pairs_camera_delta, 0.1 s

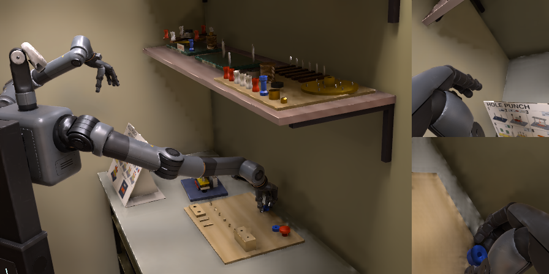R 241 280 1983, 6 94 33, 63 -29 72, 36, tips 17 21 124, 26 73 124, 6 73 124, -13 40 67. L -435 -223 2153, 7 94 33, -49 32 -81, 96, tips 17 13 122, 29 -106 123, 6 -107 125, -18 -107 121. Base. Camera 1779, -7 -94 -33

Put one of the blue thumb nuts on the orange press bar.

R: position x=+0 y=+1 z=+0 rotation rx=-0.1 ry=+0.0 rz=+0.0 grip=-10 thumb thumb_x=+0 thumb_y=+6 thumb_z=+0 index index_x=+0 index_y=-4 index_z=+0 middle middle_x=+0 middle_y=-5 middle_z=+0 ring ring_x=+0 ring_y=+0 ring_z=+1 | L: position x=+0 y=+0 z=+0
